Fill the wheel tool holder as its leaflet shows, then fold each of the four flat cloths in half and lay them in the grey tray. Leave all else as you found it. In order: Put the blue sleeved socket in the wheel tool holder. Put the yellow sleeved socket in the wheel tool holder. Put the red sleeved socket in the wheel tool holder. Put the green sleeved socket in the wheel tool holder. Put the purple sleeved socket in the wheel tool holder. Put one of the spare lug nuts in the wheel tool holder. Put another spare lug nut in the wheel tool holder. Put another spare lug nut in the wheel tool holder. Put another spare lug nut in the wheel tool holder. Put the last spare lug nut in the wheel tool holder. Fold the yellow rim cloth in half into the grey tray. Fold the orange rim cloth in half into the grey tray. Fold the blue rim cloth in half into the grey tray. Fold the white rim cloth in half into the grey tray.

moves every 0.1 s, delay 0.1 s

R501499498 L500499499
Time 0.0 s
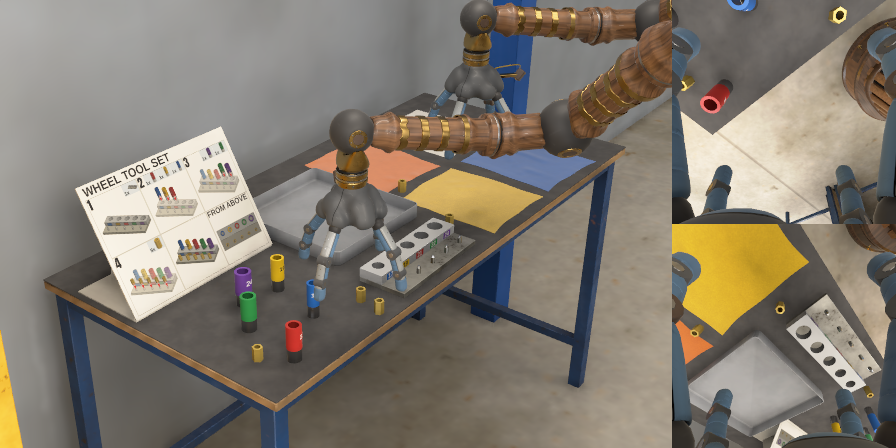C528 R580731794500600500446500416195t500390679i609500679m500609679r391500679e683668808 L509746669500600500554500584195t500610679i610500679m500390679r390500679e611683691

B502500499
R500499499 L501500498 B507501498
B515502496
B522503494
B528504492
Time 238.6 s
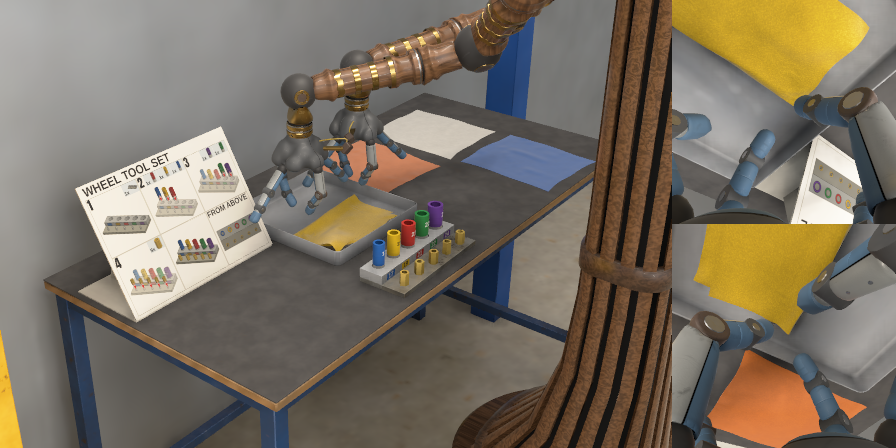C528 R514768823499600500442500582037t500472679i646500657m500528679r354500658e608678863 L481768783500600501572501431036t500528679i646500657m500472679r354500658e582678795

R509478506 L508477505
R508477506 L509477505
R508477506 L508477504
R508477506 L508478505e504489509
R507480506 L507480504
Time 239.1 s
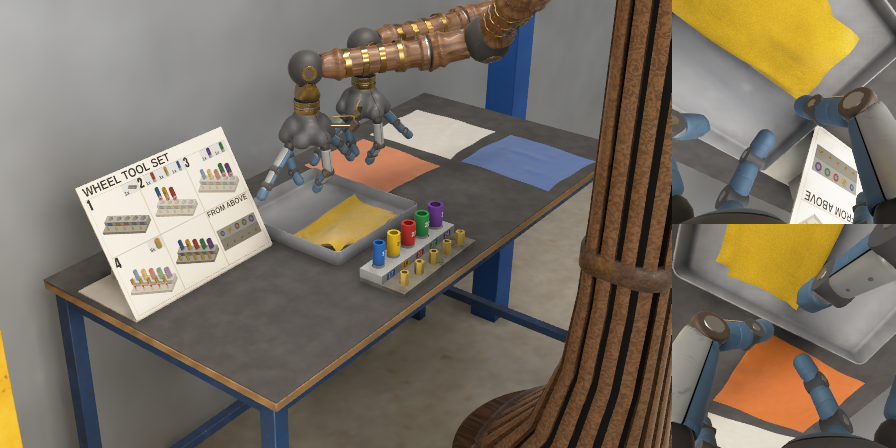C528 R518756827500600500442500582037t500472679i646500657m500528679r354500658e612676870 L485756786500600501572501431036t500528679i646500657m500472679r354500658e588674799

R505484504e500492507 L506484503
R504488502 L504488502
R503491501 L503491501
L502495500
R501498499
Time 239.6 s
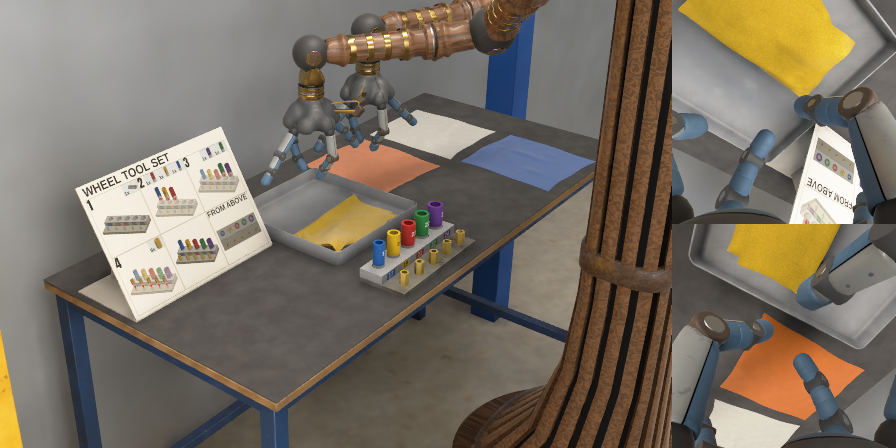C528 R520749829500600500442500582037t500472679i646500657m500528679r354500658e614673874 L487749788500600501572501431036t500528679i646500657m500472679r354500658e591670802

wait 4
L501500498
hold
hold
hold
R503499504t500495500m500505500 L500499500t500505500m500495500
R505499509t500489500m500510500 L500499501t500511500m500489500
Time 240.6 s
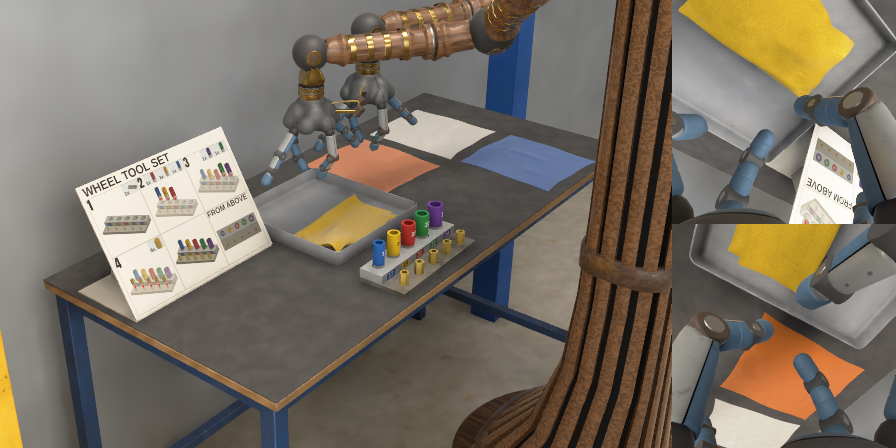C528 R520749829500600500442500582037t500472679i646500657m500528679r354500658e614673874 L487749788500600500572500431036t500528679i646500657m500472679r354500658e591670802

R507500515t500485500m500515500 L501499503t500515500m500485500
R510500520t500483500m500518500 L502500504t500517500m500482500
R512499525t500483500m500519500e514497513 L502500506t500517500m500482500
R513499528t500483500m500519500e515496514 L502500508t500517500m500481500
R513499530t500483500m500518500e516497513 L502499509t500517500m500482500
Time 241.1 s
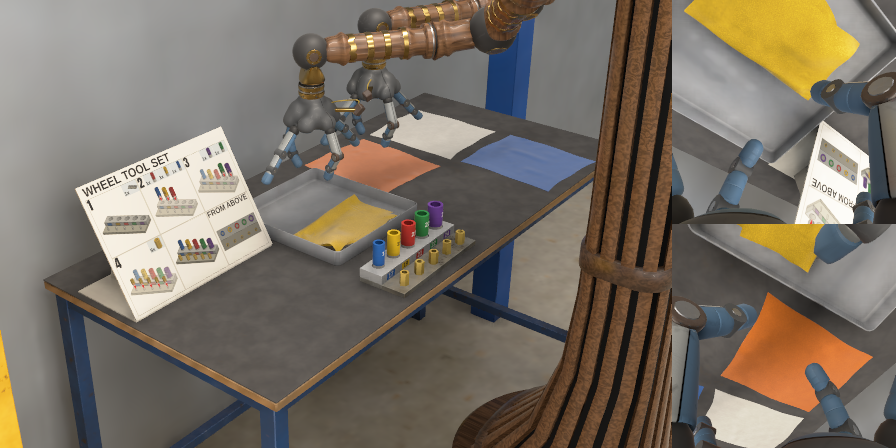C528 R525749840500600500442500582084t500448679i646500657m500551679r354500658e620673879 L487749790500600500572500431083t500552679i646500657m500449679r354500658e591670802

R513500529t500483500m500518500e516498511 L502499510t500517500m500482500
R513500528t500483500m500518500e515498510 L502500510t500517500m500482500
R512500527t500482500m500519500e514498509 L502500511t500518500m500481500
R512500526t500482499m500518499e513497509 L503500512t500518500m500481500
R511500526t500482499m500518499e512496508 L503500513t500518499m500482499
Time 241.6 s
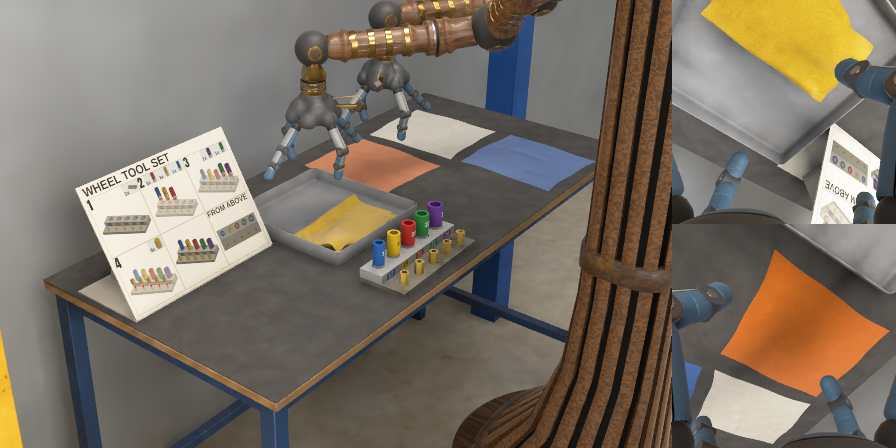C528 R531749857500600499442500582140t500420679i646500657m500580679r354500658e631672885 L488749797500600500572500431140t500580679i646500657m500421679r354500658e592669803

R511500526e511497507 L504500513
R511501525t500494500m500507500e511497507 L504501513
R510501523e509497507 L504501513m500497500
R509500523e508496506 L503500513
R509500523501497500500 L503501514500498500500
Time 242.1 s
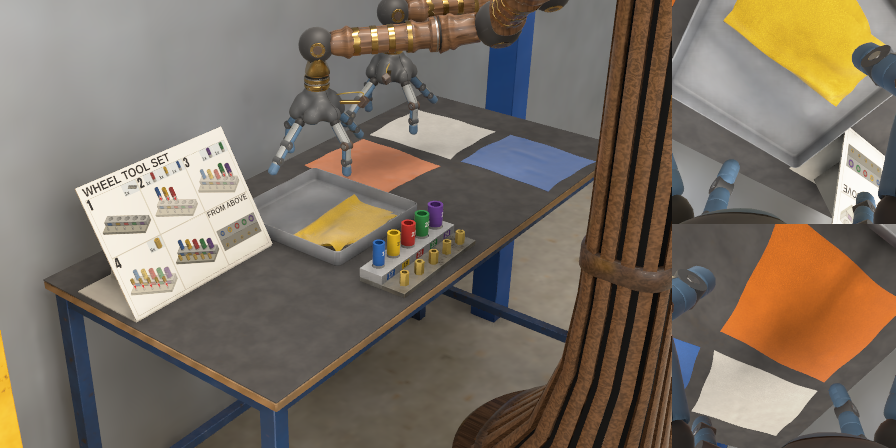C528 R537750871500600499442500582170t500405679i646500657m500595679r354500658e639671890 L490750805500600500572500431170t500595679i646500657m500405679r354500658e594667804

R509501524501494500500t500501500 L504501515500496500500
R509503524500492500500 L506501517500495500500
R510503524500491500500 L507502519500495500500
R510504524501491500500e506492507 L507503521500495500500
R509504525501492500500e505492507 L507503522501495500500
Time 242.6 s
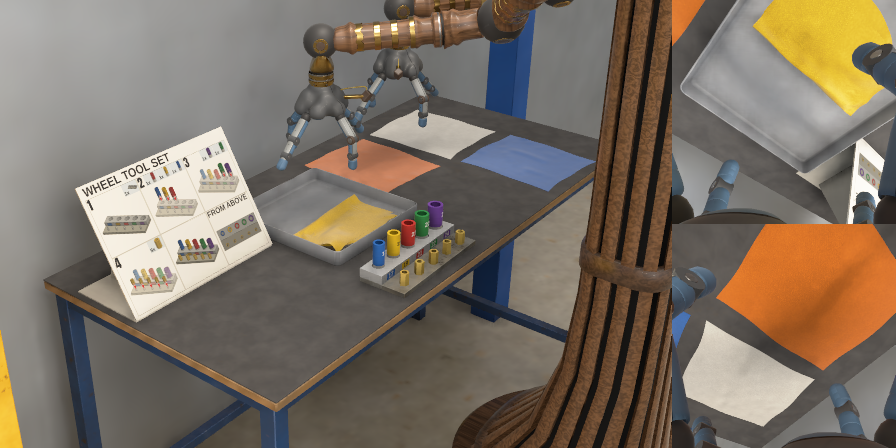C528 R541752884500600500433500574170t500405679i646500657m500595679r354500658e645669894 L492751814500600500577500436170t500595679i646500657m500405679r354500658e596665806

R509504524500492500500e504494506 L507503522501495500500
R508506521500491500500 L507503522500495500500e498492505
R507506518501491500500 L508503523500495500500
R505505516501491500500 L508504523501495500500
R503505512500491500500 L508504522501495500500
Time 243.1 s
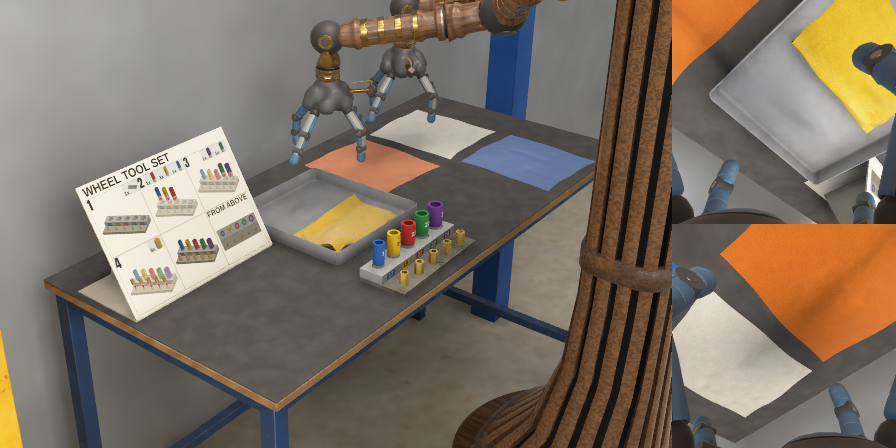C528 R546756898500600500420500560170t500406679i646500657m500595679r354500658e649666897 L497753829501600500584499445170t500595679i646500657m500405679r354500658e597661808

R502505509500492500500 L508504521500495500500
R500505504501495500500 L508504520
R498505500501498500500 L508504521501499500500e496496502
R497504498500499500500 L508504522e495495502
R496503497 L509505523e494497501
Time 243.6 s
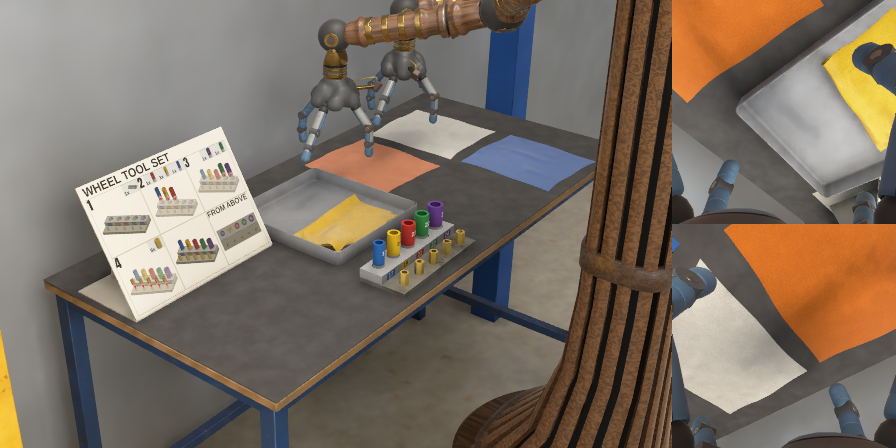C528 R546759902500600500414500551170t500406679i646500657m500595679r354500658e648665897 L501756842500600500587499450170t500595679i646500657m500405679r354500658e597660809

R496503496 L510506523e494499500
R496504496 L510506523e493499501
R496504496 L510506522e492499501
R496504495 L510506521e491500500
R496504496 L508507518e490500499
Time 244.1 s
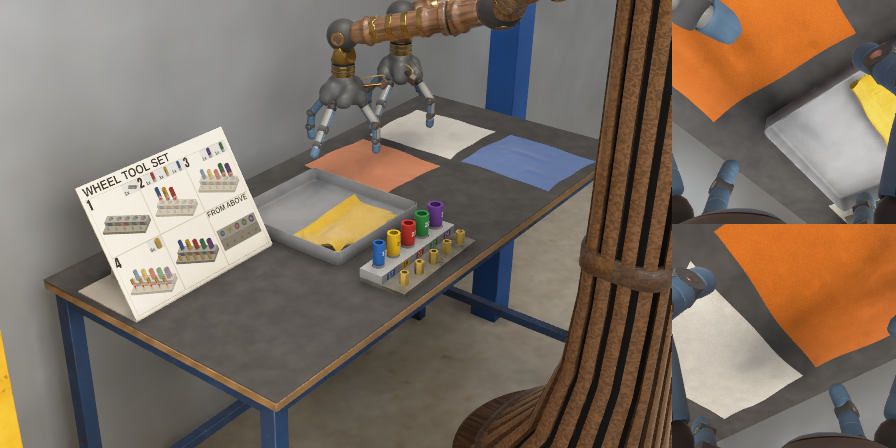C528 R543762901500600500414500551170t500406679i646500657m500595679r354500658e645666896 L506760855501600500587499450170t500595679i646500657m500405679r354500658e595659809

R496504496 L507508515
R497505496 L505508511
R499506497 L504508507
R500507498 L502508503
R500508498 L501509500
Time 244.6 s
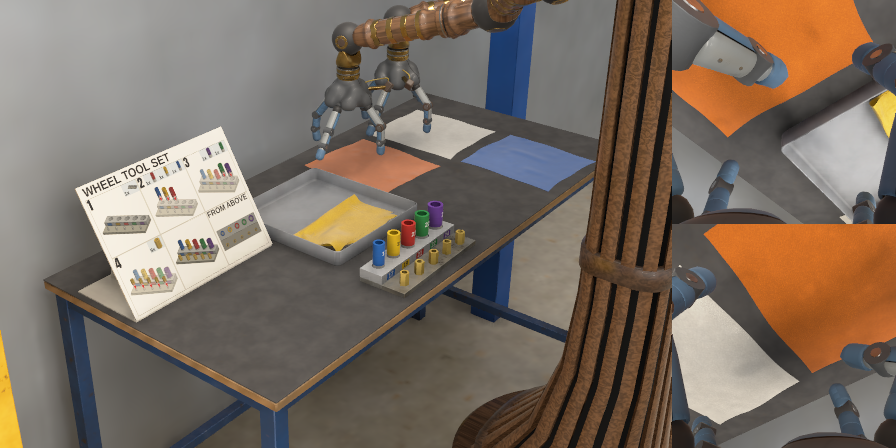C528 R542765900500600500414500551170t500406679i646500657m500595679r354500658e643667894 L509765862501600500587499450170t500595679i646500657m500405679r354500658e592659809

R501510498 L500511498
R500511498 L500512498
R500513499e492502496 L500513498
R500514499 L501514498
R500515499 L501515498
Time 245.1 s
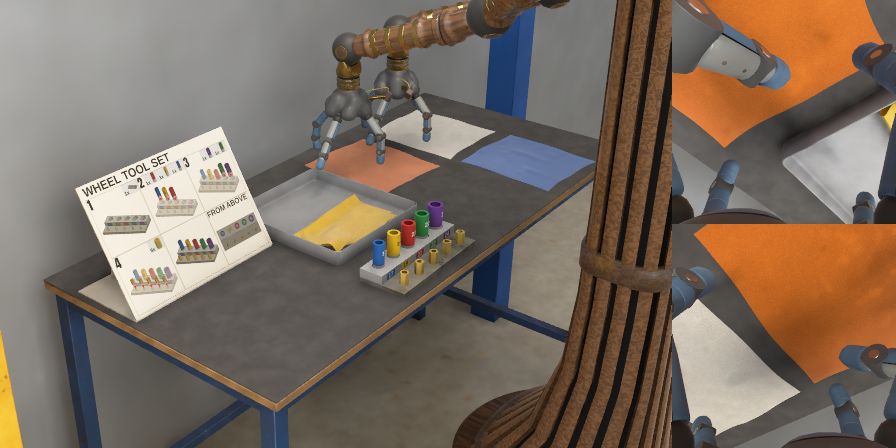C528 R542772899500600500414500551170t500406679i646500657m500595679r354500658e642669892 L509772863501600500587499450170t500595679i646500657m500405679r354500658e589662807

R501515499 L500515499
R501514498 L500514498
R500512498 L501511498
R500508498 L501508498
R501505499 L500505498
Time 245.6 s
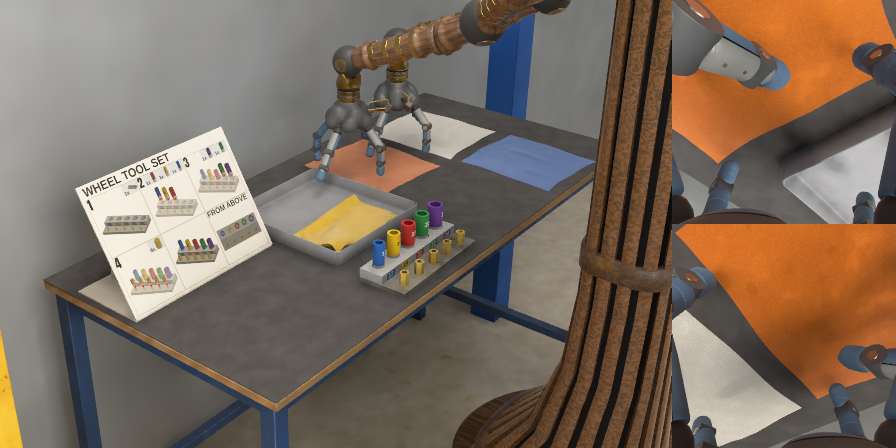C528 R542780900500600500414500551170t500406679i646500657m500595679r354500658e640673889 L509780863501600500587499450170t500595679i646500657m500405679r354500658e585666805

R501502499 L500503498
hold
hold
R500499498 L501498498
hold
hold
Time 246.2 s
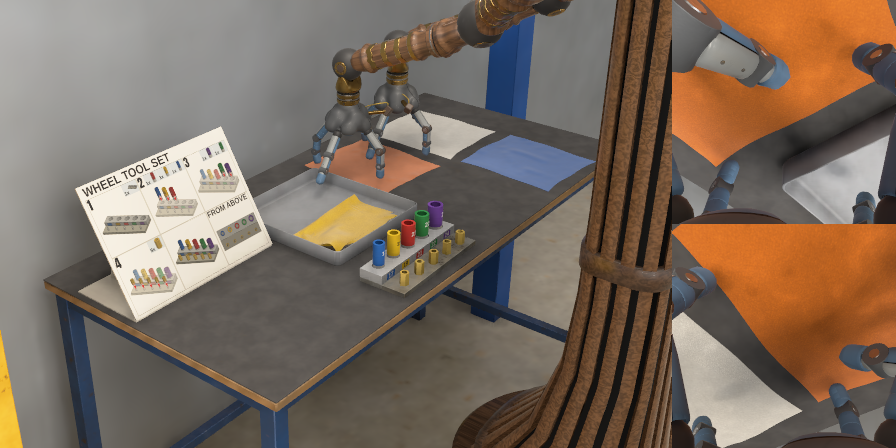C528 R542781900500600500414500551170t500406679i646500657m500595679r354500658e639673889 L509782863500600500587500450170t500595679i646500657m500405679r354500658e584667804

hold
R500499498 L500498498
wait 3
L501500498
R500500498 L501501498
R500502498 L500502498
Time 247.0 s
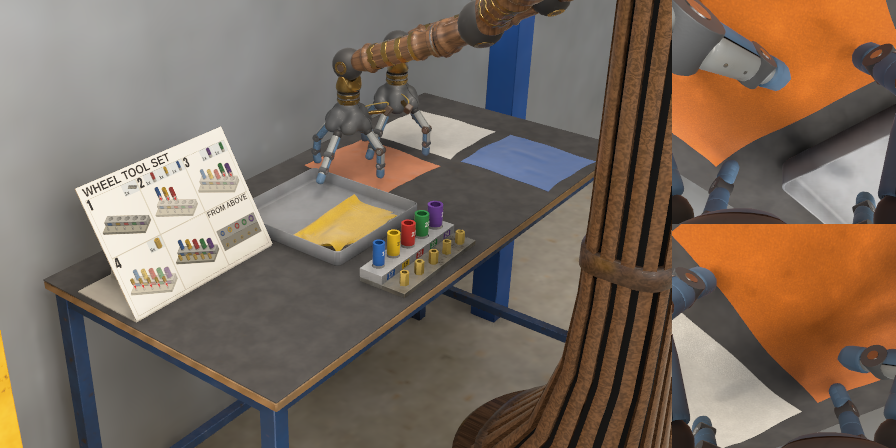C528 R542782899500600500414500551170t500406679i646500657m500595679r354500658e639673889 L509782862501600500587500450170t500595679i646500657m500405679r354500658e584667804

R501503499 L500503498e490498500
R501504499 L500504498e490499499
R501504498 L501504499500499501500e490501498
R500505498 L501505498
R500505499 L501505498500500500500
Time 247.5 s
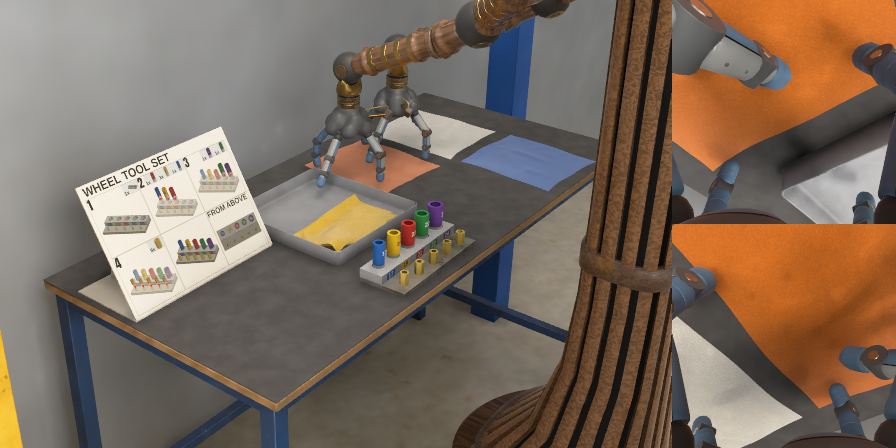C528 R542784899500600500414500551170t500406679i646500657m500595679r354500658e639674888 L509784863500600500587500451170t500595679i646500657m500405679r354500658e583667804

R501504499 L500504497
R500502499 L500503498
R500502498 L500502498
L500501498
R501500499
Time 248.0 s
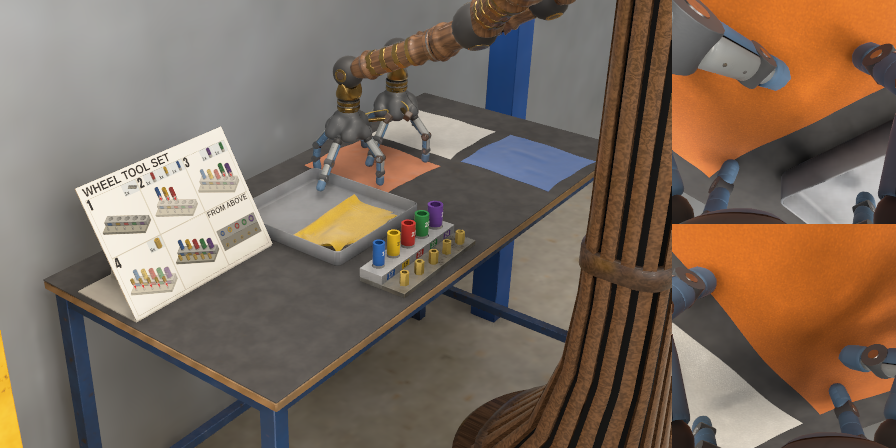C528 R542787899500600500414500551170t500406679i646500657m500595679r354500658e638675886 L509787862500600500587500451170t500595679i646500657m500405679r354500658e581668803

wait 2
Rt500502500m500497500 Lt500495500m500503500
Rt500508500m500491500 Lt500490500m500509500
Rt500512500m500488500 Lt500487500m500513500
Rm500487500 Lm500513501
Rt500507500m500494500 Lm500507501
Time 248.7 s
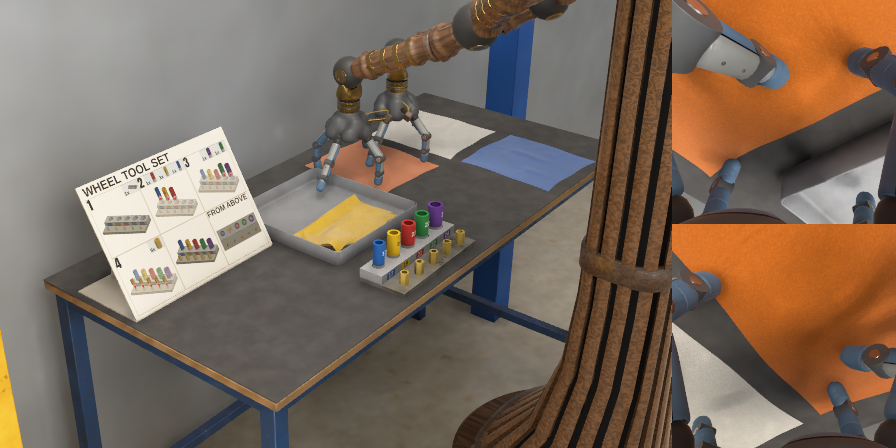C528 R542787899500600500414500551157t500412679i646500657m500589679r354500658e638675886 L509787862500600500587500451158t500588678i646500657m500410678r354500658e581668803

Rt500505500m500494500 Lt500495501m500507501
Rt500504501i497500503m500483500r502500501
Rt500516500i494500505m500465497r505500504 Lt500500501
Rt500528497i492500506m500452491r507500506 Lt500499500
Ri492500506m499465493r508500506 Lt500498500
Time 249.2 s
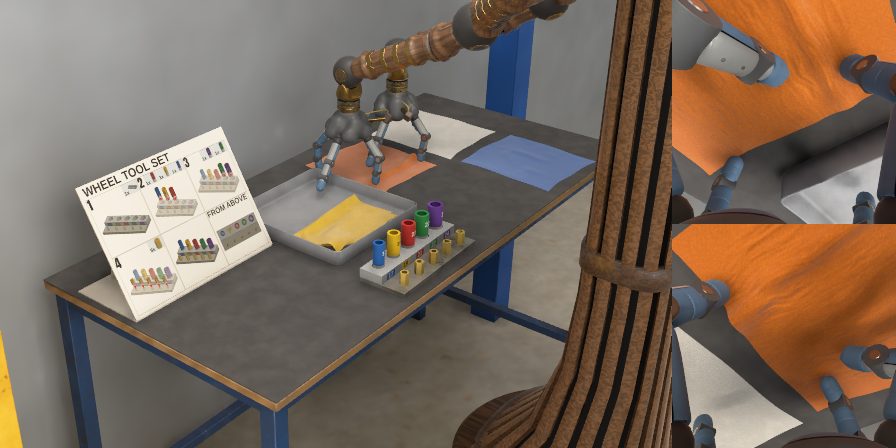C528 R542787899500600500414500551128t500422679i643500660m501570678r357500660e638675886 L509787862500600500587500451148t500582679i646500657m500414679r354500658e581668803

Rt500494500i506500496m499521503r496500496 Li500500501m500508501
Rt500478502i507500495m500539507 Lt500485500i496500503m500525500r505500505
Rt500477502i507500494m500536505 Lt500474498i493500506m500542496r508500506
Rt500485500m500520500 Lt500471496i492500506m500545493r508500506
Rt500496500i501500499m500514500 Lt500474494i492500506m500535491r508500506
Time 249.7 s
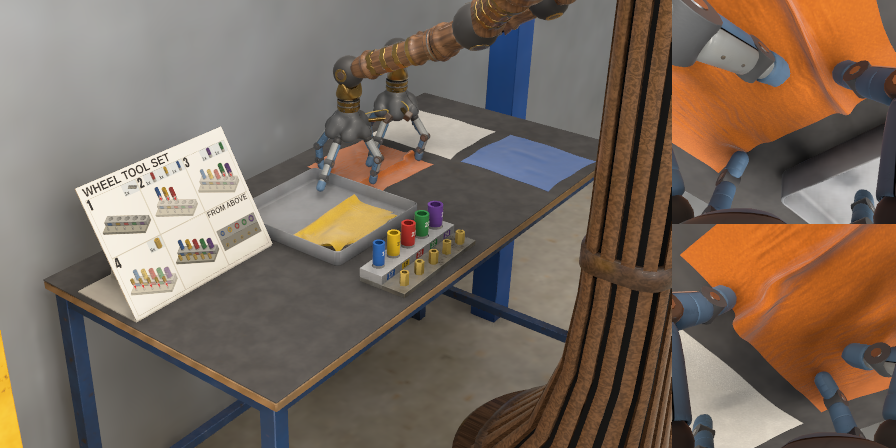C528 R542787899500600500414500551127t500423679i645500658m500570679r355500658e638675886 L509786862499600500587501451116t500569679i642500660m500433679r358500661e581668803

Rt500501500m500511499 L500500499t500481496i492500506m500517496r508500506
Lt500491500i492500505m500503501r508500505
Lt500498503i492500505m500495505r508500505
Rt500502500m500503500 Lt500501503i492500505m500493504r508500505
Rt500503500m500501500 Li493500504m500496503r508500505
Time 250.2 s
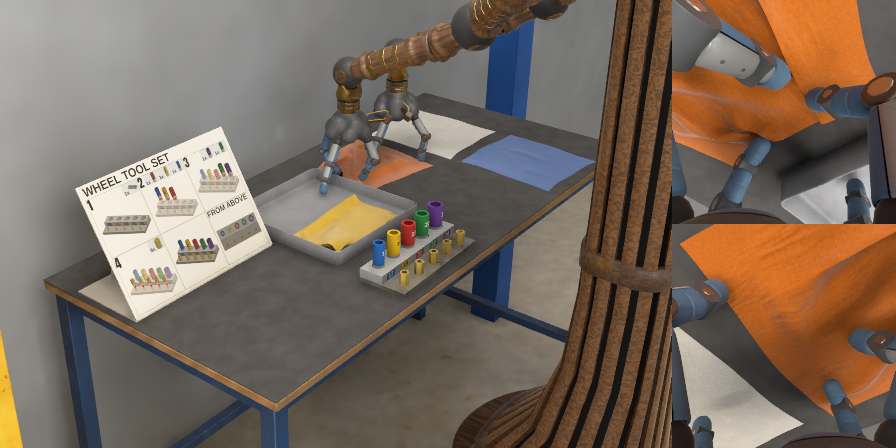C528 R542787899500600500414500551146t500419679i646500657m500584678r354500657e638675886 L509787862500600500587500451058t500542675i630500669m500464674r371500670e580668802

Lt500501502i494500504m500498502
Rm500499501 Li498500501m500498501r500500499
Rm500498501 L500500498i503500499r496500497
Rm500496501 Lt500505501i507500496m500495501r492500495
Rm500496500 Lt500513502i513500492m500487502r487500492
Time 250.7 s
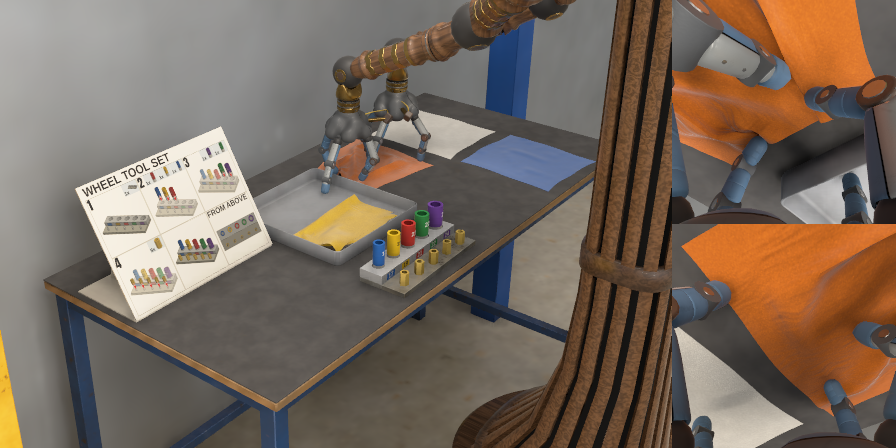C528 R542787899500600500414500551144t500421679i646500657m500584679r354500657e637675886 L509787862500600499587500451063t500541677i624500673m500459677r377500673e580668803

R501499498t500501501m500495500 Lt500519502i517500488m500481502r485500490
Rm500495500 Lt500518501i515500489m500480502r487500491
Rm500497500 Lt500515500i510500492m500481501r490500492
R500499499t500499500m500499500 Lm500483501r493500495
Rm500501500 Lt500505500m500485501
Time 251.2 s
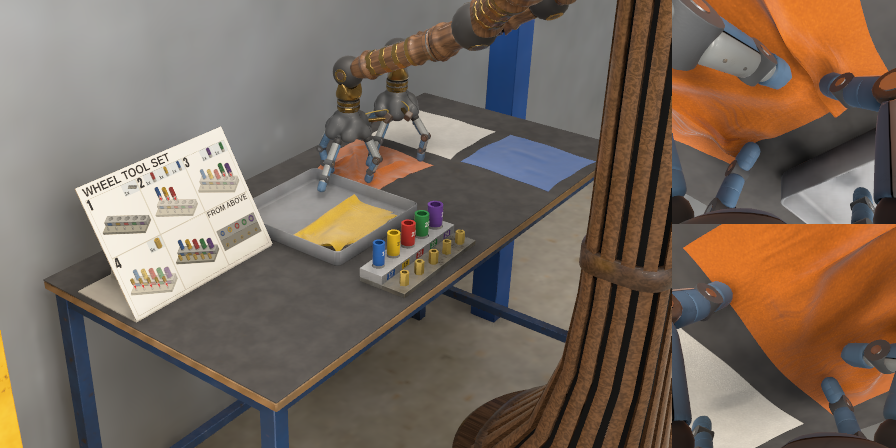C528 R542787899500600500414500551137t500422679i646500657m500579679r354500657e638675886 L509787862500600500587500451097t500561679i645500659m500445678r358500661e581668803

Lm500487501
Rt500499500 Lt500503500m500492501
Rt500498499 Lt500497500i499500501m500504501r502500502
Lt500494500i494500505m500509500r507500506
Li491500507r507500506
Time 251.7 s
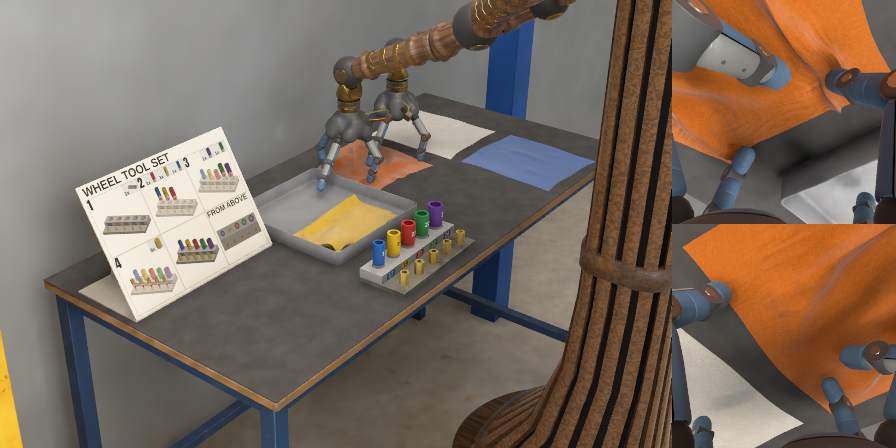C528 R542787899500600500414500551139t500421679i646500657m500580679r354500657e638675886 L509787862500600500587500451108t500566678i646500658m500438678r354500658e581668803

Lt500495499i492500507m500508499r508500506
Rt500501500 Lt500498500m500506500r505500504
Lt500503500i501500499m500499500r500500501
Lt500510501i506500495m500491501r494500495
Lt500513501i509500492m500486501r492500493
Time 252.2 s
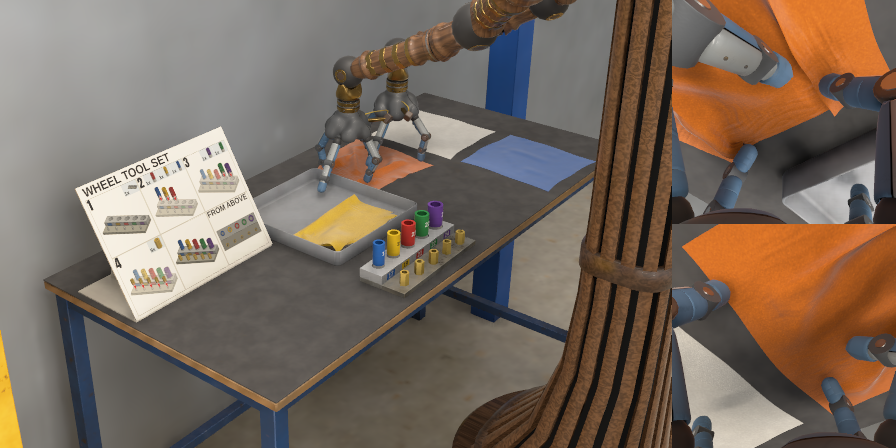C528 R542787899500600500414500551140t500420678i646500657m500580679r354500657e638675886 L508787863499600500587501451097t500559678i637500665m500442678r363500665e581668803

Lt500511501i507500494m500486501r495500496
Lt500509500m500485501r497500497
Lm500485501r495500496
Lm500485501
Lm500486501
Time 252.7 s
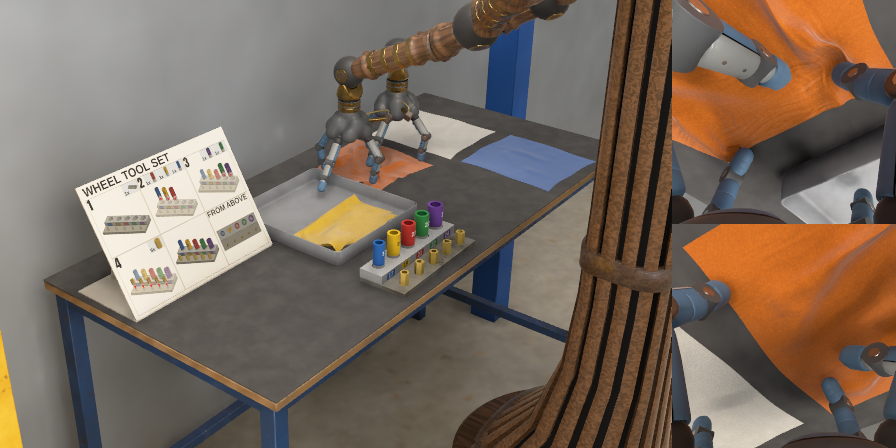C528 R542787899500600500414500551140t500420678i646500657m500580679r354500657e638675886 L509787862500600500587500451121t500574679i646500658m500433678r357500660e581668803

Lm500486500
hold
Lt500500501m500488500
Lm500489501
Lt500499500m500489501
Lm500498501
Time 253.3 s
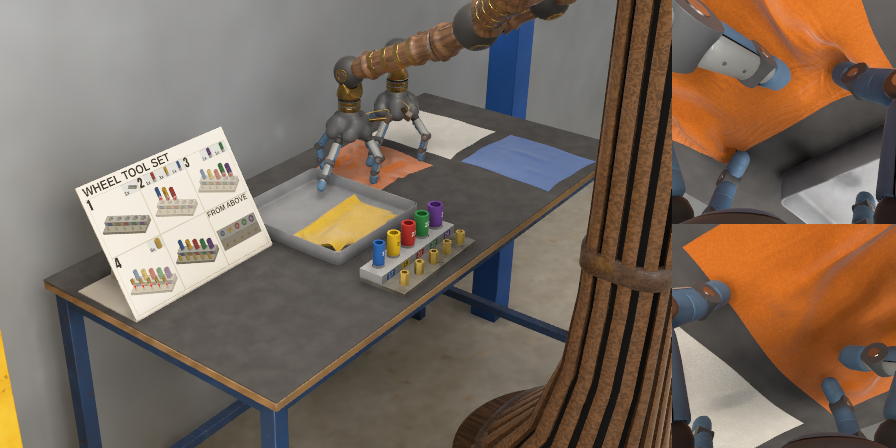C528 R542787899500600500414500551140t500420678i646500657m500580679r354500657e638675886 L509787862500600500587500451126t500573679i646500657m500427679r354500658e581668803

Lt500499500i499500501m500499501r501500500
Lt500503500m500497500r501500500
L500501497t500507500i499500500m500493500r499500499
Lt500509500i500500499m500490500
Lt500509500i501500499m500489500
Lt500509500m500487500
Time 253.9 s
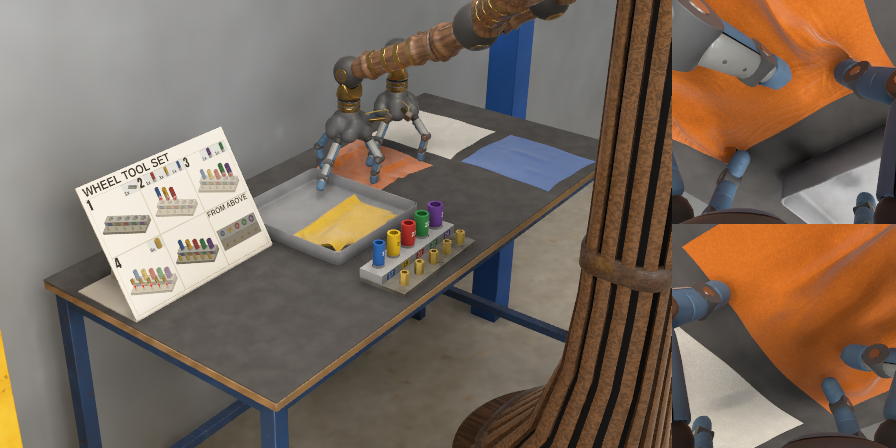C528 R542787899500600500414500551140t500420678i646500657m500580679r354500657e638675886 L509787862499600500587500451130t500577679i645500658m500428678r354500657e581668803

Lm500485500
Lt500506499m500484500
Lm499484500
Lm499484500
Lt500500501m499485499
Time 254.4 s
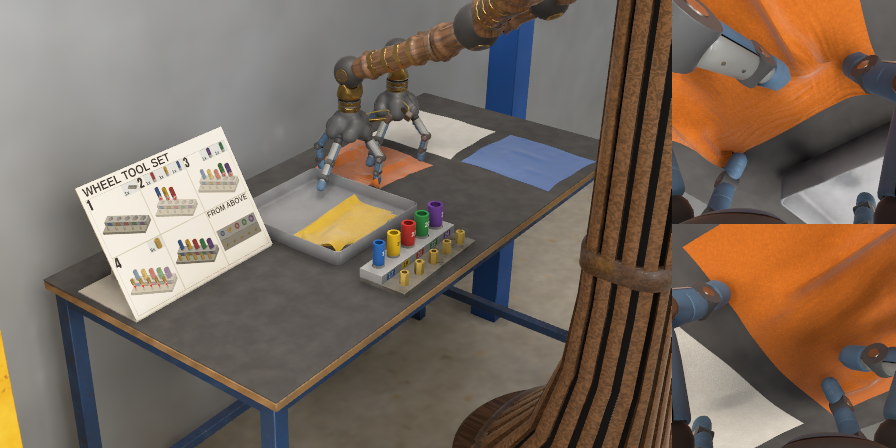C528 R542787899500600500414500551140t500420678i646500657m500580679r354500657e638675886 L509787862499600500587501451146t500585678i646500657m500420679r354500657e582668803

Lt500497501m500488499
hold
Lt500495500m500500501
Lt500492500i496500504m500510501r505500504
Lt500492500i493500506m500512501r507500506
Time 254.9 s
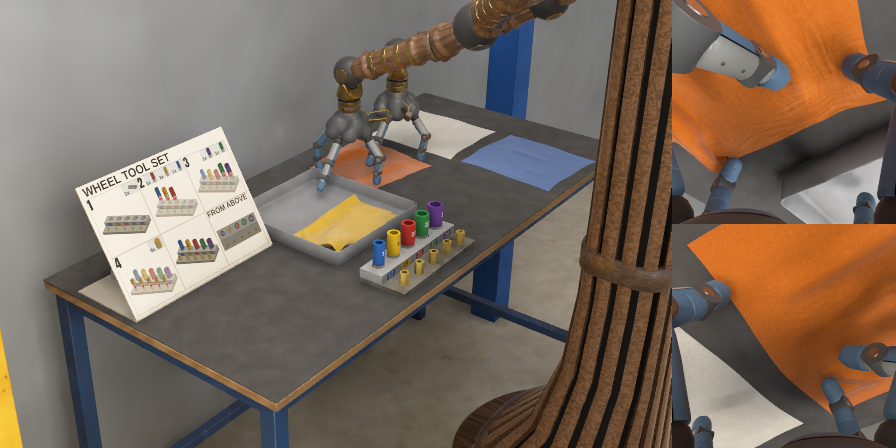C528 R542787899500600500414500551140t500420678i646500657m500580679r354500657e638675886 L509787862500600500587500451152t500583679i646500658m500411679r354500657e581668803

Li492500506r508500506
Li492500506r508500506
Li492500506r508500506
Li492500505r508500505
R500498499 L501499497t500497500i492500505m500508500r508500505
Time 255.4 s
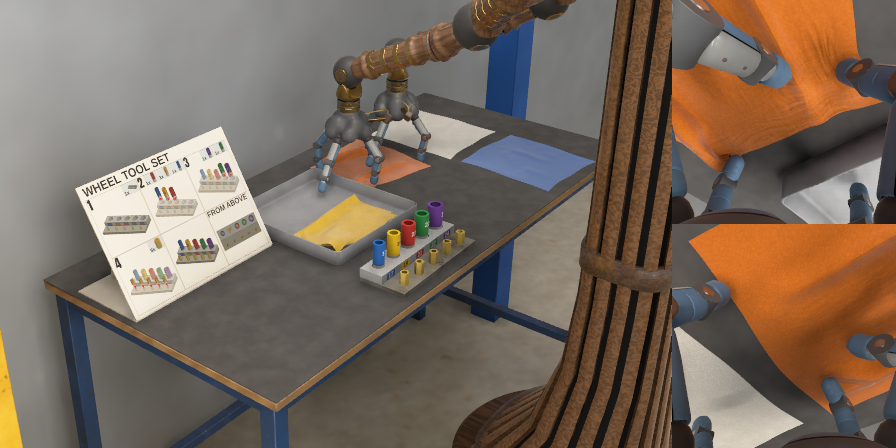C528 R542787899500600500414500551140t500420678i646500657m500580679r354500657e638675886 L508787862499600500587501451142t500578679i635500666m500416679r365500666e581668803

R500496499 L501497497i492500505r508500505
R500494498 L501494497i494500504m500505500
R501493498 L501491498t500499500i498500501m500502500r502500501
R501491498 L501488499t500507500i518500488m500495500r480500486
R501490499 L500487498i518500488r480500486
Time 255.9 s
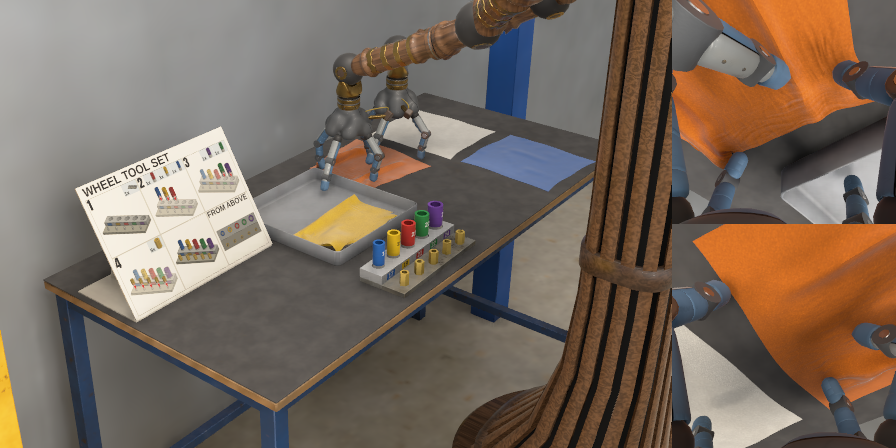C528 R542784899500600500414500551140t500420678i646500657m500580679r354500657e639675887 L509784862500600500587500451132t500575679i626500672m500423679r374500672e583667803

R500492499500501500500 L500491498500501500500i514500489r484500488
L500496498i506500494
Li505500496r498500498
Li503500497
Rt500505500m500494500 Lt500493500i505500495m500506500
R500498499t500511500m500489500 L500498499t500488500m500511500
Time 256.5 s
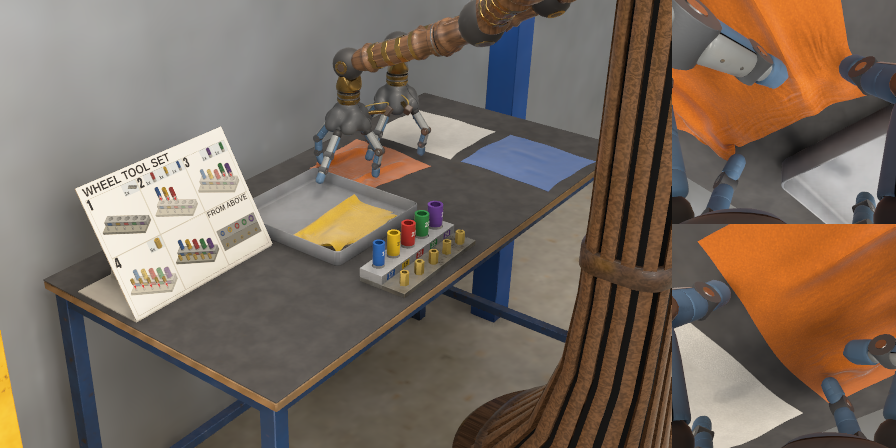C528 R542782899500600500415500552140t500420678i646500657m500580679r354500657e639674888 L509781862500600500587500450144t500582679i641500662m500418679r354500658e585666804

Rt500511500m500488500 Li506500495m500512500
R500498499500501500500t500504500m500495500 L499498500500501500500t500494500m500512500
R499498499t500504500m500495500 L498498501t500493500m500512500
R499497500500501500500i499500501m500495499r500500501 L498498501500501500500t500489500m500512500
R499497500t500513498i495500505m500482497r502500503 L498498501501502500500t500489500m500512500
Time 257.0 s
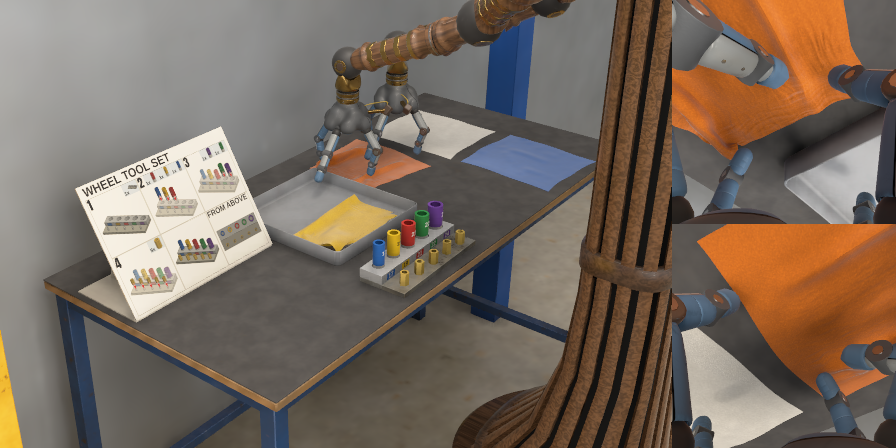C528 R541782900500600500415500553118t500431679i646500657m500569679r354500657e639674888 L508781863500600499586500449114t500568679i645500658m500434679r354500657e583666804

R499497500500501500500t500502500i500499500m500497500r500500501 L498497501t500488500m500512500
R499497499i501500499m500504501 L497497502500501500500t500488500m500512500
R499497499501501500500t500495501 L497497502500501500500t500489500m500505500
R498497500 L497498501500501500500t500495500m500505500
R498497500500501500500 L498498501500502500500t500498499m500504499
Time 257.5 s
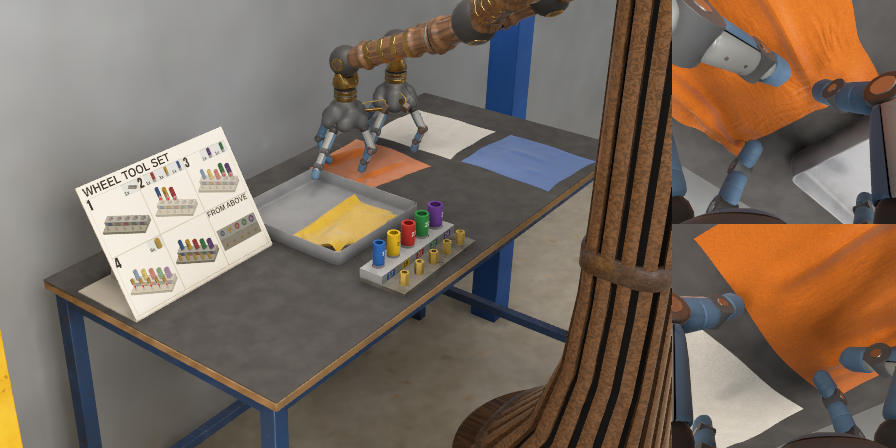C528 R541781900500600500416500554110t500435678i645500658m500564679r355500658e638674888 L506780865500600500585500447078t500549679i646500658m500451679r354500657e580665804

R499497500 L498497501t500491497i497500502m500515496r505500504
R500497499500501500500 L498497502501501500500t500497499i499500500m500504499r500500501
R499497499 L498497502501501500500t500492498i498500502m500510497r504500504
R499497500500501500500 L498497501500501500500t500504502i503500498m500493502r498500498
R499497500500501500500 L498498501500502500500
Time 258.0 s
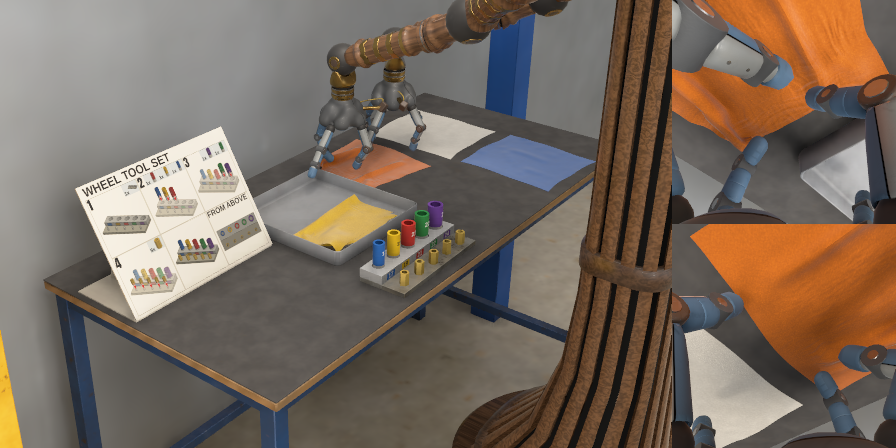C528 R540780901500600500417500556111t500435679i646500658m500566679r354500658e638673888 L505780867500600500584500445061t500542677i644500659m500461677r356500659e577665804

R499497500500501500500 L498498502
R499497499500501500500 L497497501501501500500m500497501r497500497
R499497500 L498497501501501500500r497500497
R500498500501501500500 L498498501500501500500r497500497
R500498499 L499498501500501500500r497500497
